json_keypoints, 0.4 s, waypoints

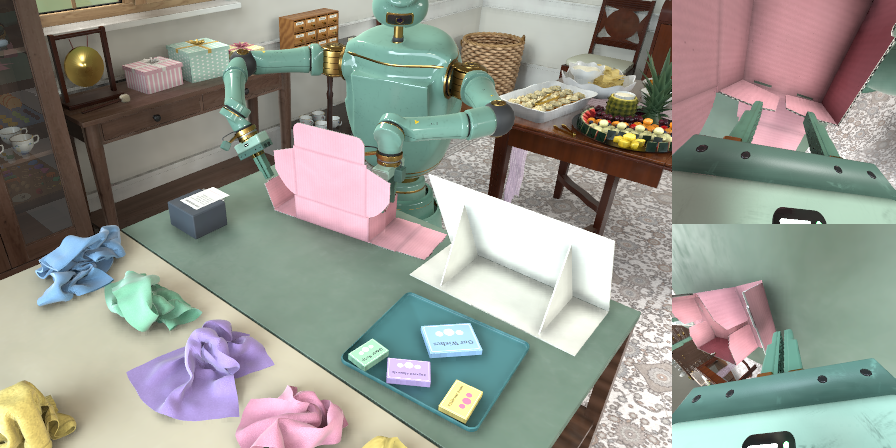R 562 -212 851, 2 54 -84, -3 -84 -54, 4. L 571 189 868, 2 -1 -100, -100 -2 -2, 58. Base. Camera 1829 747 1625, -74 -42 -52, -50 87 1
{"right": {"points": [559.2, -277.4, 951.8, 562.4, -202.2, 857.5, 561.8, -222.0, 844.7]}, "left": {"points": [569.0, 190.0, 987.5, 531.7, 188.3, 867.0, 610.1, 190.1, 868.2]}, "base": [0.0, 0.0, 0.000]}

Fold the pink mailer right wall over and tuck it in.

{"right": {"points": [562.1, -269.5, 927.9, 565.2, -190.2, 836.9, 564.5, -212.2, 821.7]}, "left": {"points": [572.7, 191.3, 975.5, 532.2, 189.5, 855.7, 612.0, 191.4, 855.3]}, "base": [0.1, 0.1, 0.000]}
